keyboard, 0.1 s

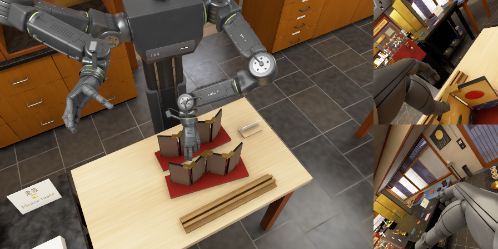R -249 543 435, 54 12 -83, -84 6 -54, 81, tips 13 -10 103, 18 89 104, 3 90 105, -11 90 102, -24 88 86. L -29 987 595, 0 99 -17, -8 17 98, 44, tips 13 -11 105, 20 -68 105, 6 -69 106, -8 -33 56, -18 -33 50. Base. Camera 2011, -3 80 60, 100 4 0

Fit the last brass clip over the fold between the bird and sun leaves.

L> a2 r10 w8 k1 e3 z5
